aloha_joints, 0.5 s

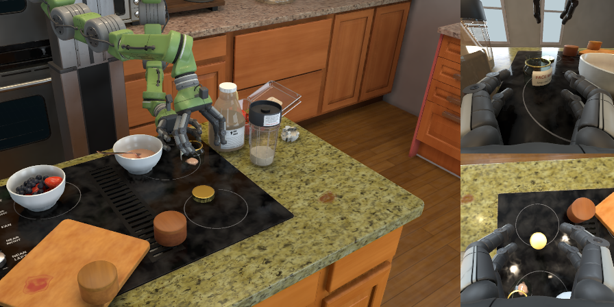R joints -7 56 23 24 147 85 -99, 827 -140 165, 53 -7 -85, -14 -99 0, 75, tips 18 -46 147, 18 45 146, -18 45 147, -18 -45 147. L joints -34 -13 22 79 95 25 -16, 597 -40 42, 97 -22 -11, -22 -98 0, 88, tips 18 53 147, 18 -52 147, -18 -52 147, -18 52 147. Torso joints 776. Camera 1649 -797 779, -63 57 -52, 66 75 3
[-0.593, -0.229, 0.383, 1.380, 1.654, 0.434, -0.276, 0.70, 0.018, 0.053, 0.147, 0.018, -0.052, 0.147, -0.018, -0.052, 0.147, -0.018, 0.052, 0.147, -0.123, 0.969, 0.400, 0.422, 2.571, 1.475, -1.725, 0.59, 0.018, -0.046, 0.147, 0.018, 0.045, 0.146, -0.018, 0.045, 0.147, -0.018, -0.045, 0.147, 0.776]

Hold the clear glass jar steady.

[-0.593, -0.238, 0.396, 1.393, 1.694, 0.439, -0.323, 0.71, 0.018, 0.052, 0.147, 0.018, -0.052, 0.147, -0.018, -0.052, 0.147, -0.018, 0.052, 0.147, -0.122, 0.969, 0.379, 0.451, 2.568, 1.486, -1.731, 0.60, 0.018, -0.045, 0.147, 0.018, 0.046, 0.146, -0.018, 0.046, 0.147, -0.018, -0.046, 0.147, 0.769]
